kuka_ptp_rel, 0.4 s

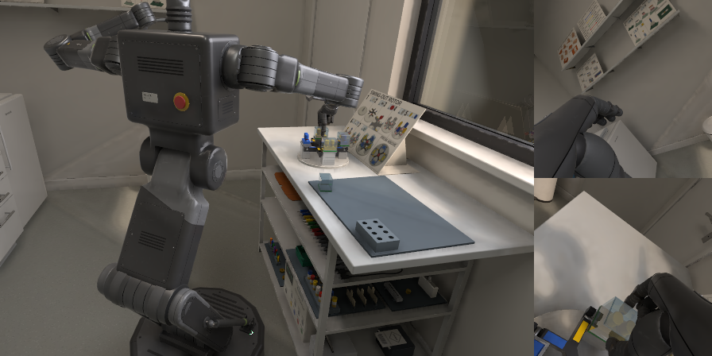R joints 74 35 -83 57 86 -44 -9, 648 -243 932, 0 0 -100, 88 47 0, 21, tips 16 22 124, 15 71 125, 7 45 63, -10 42 56, -22 42 51. L joints 57 83 -28 132 29 -111 71, 378 502 1272, 33 47 -82, -47 -67 -57, 96, tips 15 12 123, 21 -106 124, 4 -106 125, -13 -107 122, -28 -104 102. Torso joints 376. Base. Camera -824 -607 1367, 84 35 -41, 40 -91 4

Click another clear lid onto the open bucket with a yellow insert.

R: PTP_REL {A1 -1.48, A2 -1.09, A3 0.44, A4 -2.10, A5 0.33, A6 1.11, A7 -1.60}
R: GRIP(5.8)
L: PTP_REL {A1 0.13, A2 -0.39, A3 -0.09, A4 -0.18, A5 -0.29, A6 -0.15, A7 -0.27}
